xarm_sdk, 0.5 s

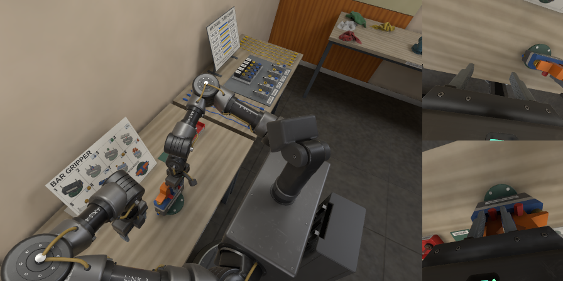R 420 -41 935, 0 0 -100, -4 100 0, 34. L 422 210 1028, 0 0 -100, 3 -100 0, 79. Base. Camera 103 384 1886, 27 -59 -76, -86 -50 9
right.set_servo_cartesian([420.2, -41.1, 935.2, 179.8, -0.1, -177.9])
right.set_gripper_position(259)
left.set_servo_cartesian([421.7, 210.4, 1027.6, -180.0, -0.2, 2.0])
left.set_gripper_position(614)
base.move(0.0, 0.0, 0.0)

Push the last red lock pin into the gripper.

right.set_servo_cartesian([420.2, -41.5, 992.0, 179.8, -0.1, -177.9])
